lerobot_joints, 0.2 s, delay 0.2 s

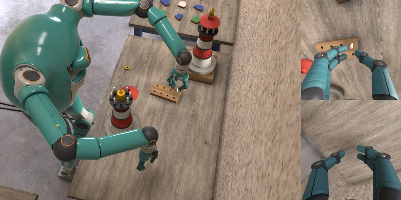R joints 87 67 -80 86 94 -78 -31, 530 -307 132, 0 0 -100, 37 93 0, 30, tips 0 -24 145, 12 23 146, -12 23 147. L joints 97 40 -98 63 -77 71 21, 578 174 77, -4 5 -100, 94 -34 -5, 18, tips 0 18 146, 12 -17 146, -12 -17 147. Torso joints 468. Base. Camera 633 -941 1504, -10 57 -82, 97 23 4
{"right_j1.pos": 87.0, "right_j2.pos": 67.1, "right_j3.pos": -80.2, "right_j4.pos": 85.7, "right_j5.pos": 94.0, "right_j6.pos": -77.6, "right_j7.pos": -31.3, "right_grip.pos": 23, "right_thumb_x.pos": 0.0, "right_thumb_y.pos": -23.8, "right_thumb_z.pos": 145.3, "right_index_x.pos": 11.5, "right_index_y.pos": 22.7, "right_index_z.pos": 146.5, "right_middle_x.pos": -11.5, "right_middle_y.pos": 23.0, "right_middle_z.pos": 146.7, "left_j1.pos": 97.0, "left_j2.pos": 40.1, "left_j3.pos": -98.2, "left_j4.pos": 63.1, "left_j5.pos": -77.1, "left_j6.pos": 71.4, "left_j7.pos": 20.9, "left_grip.pos": 14, "left_thumb_x.pos": 0.0, "left_thumb_y.pos": 17.9, "left_thumb_z.pos": 145.8, "left_index_x.pos": 11.5, "left_index_y.pos": -17.3, "left_index_z.pos": 146.3, "left_middle_x.pos": -11.5, "left_middle_y.pos": -16.8, "left_middle_z.pos": 146.7, "t1.pos": 468.1, "forward.pos": 0.0, "left.pos": 0.0, "turn_left.pos": 0.0}

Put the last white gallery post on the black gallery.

{"right_j1.pos": 87.0, "right_j2.pos": 67.1, "right_j3.pos": -80.2, "right_j4.pos": 85.7, "right_j5.pos": 94.0, "right_j6.pos": -77.6, "right_j7.pos": -31.3, "right_grip.pos": 23, "right_thumb_x.pos": 0.0, "right_thumb_y.pos": -23.9, "right_thumb_z.pos": 145.2, "right_index_x.pos": 11.5, "right_index_y.pos": 22.8, "right_index_z.pos": 146.4, "right_middle_x.pos": -11.5, "right_middle_y.pos": 23.1, "right_middle_z.pos": 146.7, "left_j1.pos": 96.6, "left_j2.pos": 40.0, "left_j3.pos": -98.3, "left_j4.pos": 63.1, "left_j5.pos": -77.4, "left_j6.pos": 71.0, "left_j7.pos": 20.7, "left_grip.pos": 14, "left_thumb_x.pos": 0.0, "left_thumb_y.pos": 18.8, "left_thumb_z.pos": 145.9, "left_index_x.pos": 11.5, "left_index_y.pos": -17.4, "left_index_z.pos": 146.3, "left_middle_x.pos": -11.5, "left_middle_y.pos": -16.6, "left_middle_z.pos": 146.6, "t1.pos": 468.2, "forward.pos": 0.0, "left.pos": 0.0, "turn_left.pos": 0.0}
